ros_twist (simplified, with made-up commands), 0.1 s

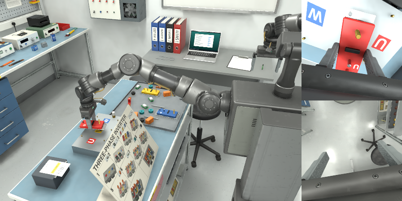R 457 -2 347, 0 0 -100, 0 100 0, 110. L 90 870 107, 1 -1 -100, -99 -14 -1, 56. Base. Camera -813 268 928, 80 23 -55, 26 -97 -3

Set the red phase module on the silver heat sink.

right_twist: {linear: {x: 0.000, y: 0.000, z: 0.000}, angular: {x: 0.00, y: 0.00, z: 0.00}}
right_gripper: {position: 0.110}
left_twist: {linear: {x: -0.209, y: -0.071, z: -0.055}, angular: {x: 0.00, y: 0.05, z: -0.50}}
left_gripper: {position: 0.046}
cmd_vel: {linear: {x: 0.000, y: 0.000}, angular: {z: 0.00}}
